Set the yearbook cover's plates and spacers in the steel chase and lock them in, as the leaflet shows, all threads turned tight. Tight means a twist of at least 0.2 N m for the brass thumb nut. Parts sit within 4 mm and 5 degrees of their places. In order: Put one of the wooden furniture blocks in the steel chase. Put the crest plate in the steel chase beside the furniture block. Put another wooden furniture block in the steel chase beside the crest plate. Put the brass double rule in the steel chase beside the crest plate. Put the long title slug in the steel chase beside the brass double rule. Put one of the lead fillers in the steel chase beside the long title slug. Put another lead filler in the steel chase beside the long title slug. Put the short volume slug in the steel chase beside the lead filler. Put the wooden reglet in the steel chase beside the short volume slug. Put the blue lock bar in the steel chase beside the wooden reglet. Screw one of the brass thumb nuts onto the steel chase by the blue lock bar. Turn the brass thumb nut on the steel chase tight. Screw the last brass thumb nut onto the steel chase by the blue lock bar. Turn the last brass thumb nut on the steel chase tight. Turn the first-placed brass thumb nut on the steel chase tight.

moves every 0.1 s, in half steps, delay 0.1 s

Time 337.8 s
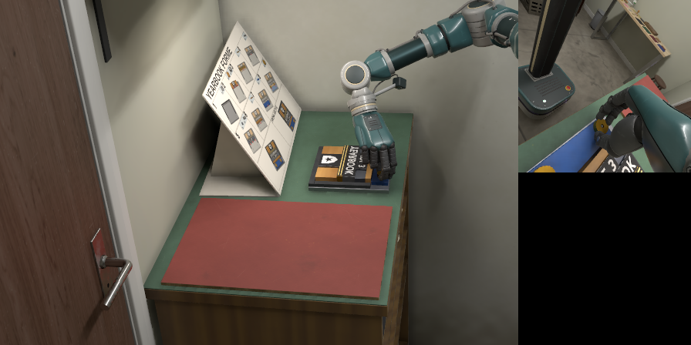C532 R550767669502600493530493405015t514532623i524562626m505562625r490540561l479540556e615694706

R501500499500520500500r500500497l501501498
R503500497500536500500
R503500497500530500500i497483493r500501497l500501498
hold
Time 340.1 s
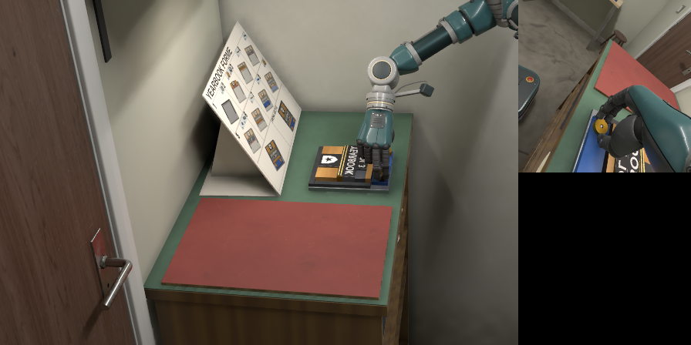C532 R551765669498600493474492404019t508530623i524564626m508565626r490543556l478542551e628682708

R508432494t502494501i500506500m500505500r500498502l500499502
R512426490t504489501i500511500m499510500r500499503l500499503
R517426488t504485501i500515500m499514500r500498507l501498505
R521422487t504485500i500515499m499514499r500500504l500499503
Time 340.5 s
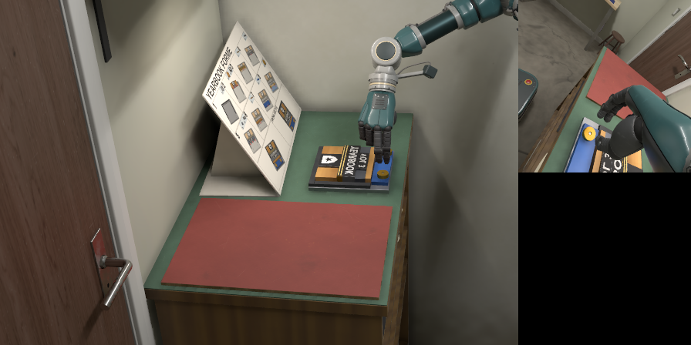C532 R552751668497600493474493404035t511522624i523572626m507573626r490542559l478541554e633675708

R525422485r500500502l501498503
R521434487r500500502l501499503
R515454490i500501500
R507476496r500500502l500500502
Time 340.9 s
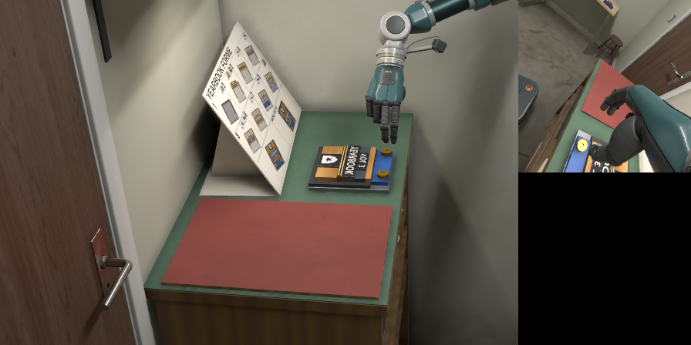C532 R556736666497600494473493404059t514510624i523584625m507584625r490541563l479539558e639668707

R503492497r500500502
hold
Rr500499501
Rr500499501
